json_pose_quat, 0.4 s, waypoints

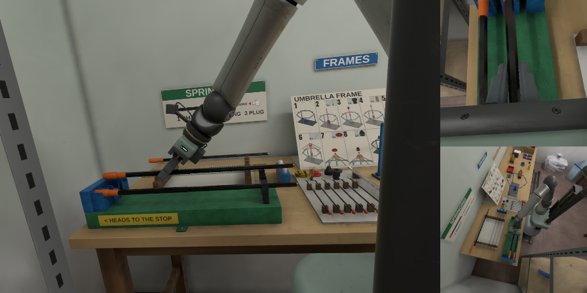R 304 496 104, -2 70 -71, 100 4 1, 12. Camera -229 264 289, 96 15 -22, 13 -99 -9
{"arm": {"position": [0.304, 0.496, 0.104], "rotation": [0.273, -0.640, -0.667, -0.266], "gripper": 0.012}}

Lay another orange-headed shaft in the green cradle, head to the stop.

{"arm": {"position": [0.304, 0.496, 0.082], "rotation": [0.269, -0.644, -0.666, -0.264], "gripper": 0.000}}
